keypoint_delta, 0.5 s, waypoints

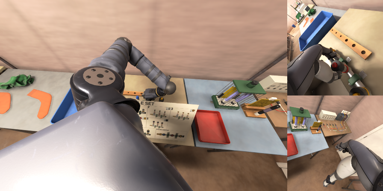R 550 197 -130, 0 100 0, 83 0 55, 96, tips 15 -12 123, 21 106 124, 4 106 125, -13 107 122, -28 104 102. L 45 611 358, 0 100 0, 94 0 -34, 33, tips 15 -23 124, 24 -71 126, 6 -71 126, -10 -42 56, -22 -41 51. Base. Head 57 58. Camera 735, 0 85 53, 100 0 0

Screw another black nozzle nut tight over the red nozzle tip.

R500500500t500500500 L500501501498500546501499449t500502500i500498500m500498500r500502503l500501504 B500500500 E498500
